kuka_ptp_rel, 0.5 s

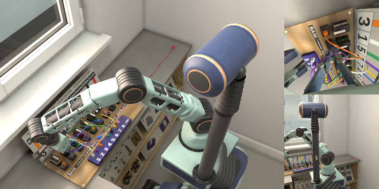R joints -49 44 0 76 -16 74 139, 435 351 77, 6 -35 -94, 99 12 1, 11. Torso joints 217. Base. Camera -216 727 1187, 40 -54 -74, -81 -59 0

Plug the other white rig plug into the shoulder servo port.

PTP_REL {A1 -0.13, A2 0.24, A3 -0.15, A4 -0.20, A5 -0.05, A6 0.05, A7 0.34}
GRIP(0.0)
